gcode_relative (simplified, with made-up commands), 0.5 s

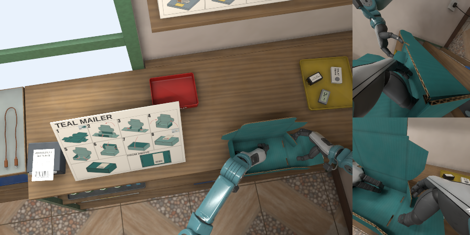R 565 -126 846, 1 57 -82, 100 0 1, 63, tips 15 8 124, 20 87 125, 4 85 125. L 586 45 817, 49 0 -87, -8 100 -5, 74, tips 11 -1 124, 20 -91 126, 4 -90 125. Base. Camera 321 363 2196, 30 -4 -95, -16 -99 0

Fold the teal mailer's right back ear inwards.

T1 G91 G1 X5.7 Y62.6 Z-3.7 A0.0 B0.0 C0.0 S61.4
T1 M100 (index) 1.0 -2.2 -0.2
T2 G91 G1 X0.0 Y0.0 Z0.0 A0.0 B0.0 C0.0 S70.2
T2 M100 (thumb) -0.8 6.2 0.1
T2 M100 (index) 0.6 -5.2 0.3
T2 M100 (middle) 0.0 -1.5 0.0
